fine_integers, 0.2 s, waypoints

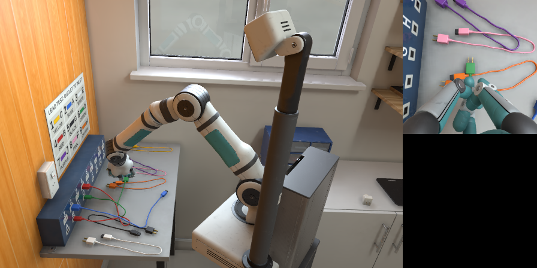R 683 54 64, 35 -41 -84, -89 15 -44, 22, tips 0 24 109, -23 9 81, 14 20 147, 4 -8 128, -23 -7 147. Base. Camera -285 824 944, 51 -71 -48, -80 -60 5
68323,5361,6448,-18408,23656,-8769,2195,0,2385,10863,-2251,905,8117,1412,1992,14666,395,-771,12843,-2304,-739,14652,0,0,0

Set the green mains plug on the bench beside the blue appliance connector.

69469,3807,4626,-18385,23924,-8302,2835,0,2817,10036,-1953,691,9357,1437,2010,14678,889,-1168,12164,-2310,-751,14616,4,2,-1
